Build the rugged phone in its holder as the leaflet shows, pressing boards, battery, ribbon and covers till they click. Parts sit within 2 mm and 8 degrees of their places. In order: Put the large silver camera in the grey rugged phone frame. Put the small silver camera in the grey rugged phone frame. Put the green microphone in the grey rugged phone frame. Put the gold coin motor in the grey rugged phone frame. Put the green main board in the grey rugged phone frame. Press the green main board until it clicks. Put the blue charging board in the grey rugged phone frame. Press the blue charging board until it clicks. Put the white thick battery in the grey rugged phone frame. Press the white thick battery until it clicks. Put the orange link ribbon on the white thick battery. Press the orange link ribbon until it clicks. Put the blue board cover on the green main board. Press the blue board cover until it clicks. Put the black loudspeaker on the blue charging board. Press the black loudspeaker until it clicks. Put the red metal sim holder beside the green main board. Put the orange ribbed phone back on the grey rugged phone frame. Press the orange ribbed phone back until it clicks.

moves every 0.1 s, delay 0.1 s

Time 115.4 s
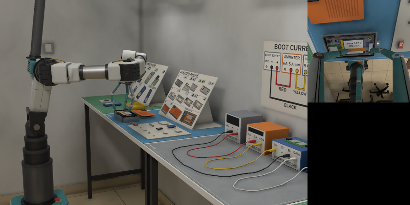C511 R460613788488599495480492402071t500459697i539523699m466520694e473550703

R555499460498526496500t500506484i490494474m503498487
R561498455498529496500t500504492i497498487m503498494
R564499453498531495500i498499492m501499498
R565499452499532495500i499500501m503498498
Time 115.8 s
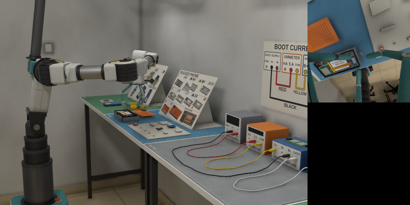C511 R479613774490599496450492414046t500470669i525514671m474515670e470549690

R565501452499532495500t500511494i487493491m512493493e490499473
R565504453500531495500t500501500i499499498m500500499e490499476
R560512456500529495500t500498501m497502501
R554522460500526495500
